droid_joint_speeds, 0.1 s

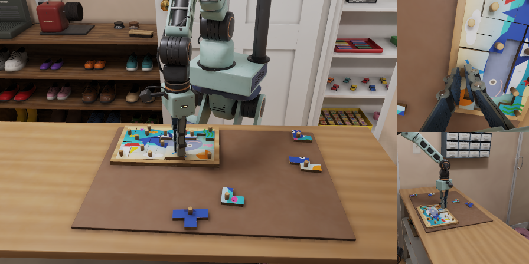R joints -5 32 9 101 -6 47 59, 518 103 57, 0 0 -100, -66 -75 0, 10. Torso joints 307. Base. Camera 1217 507 618, -76 -37 -54, -44 90 0

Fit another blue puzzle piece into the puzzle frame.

[0.00, 0.03, -0.01, 0.00, 0.00, -0.04, -0.01, 1.00, 0.000, 0.000, 0.000, 0.00]
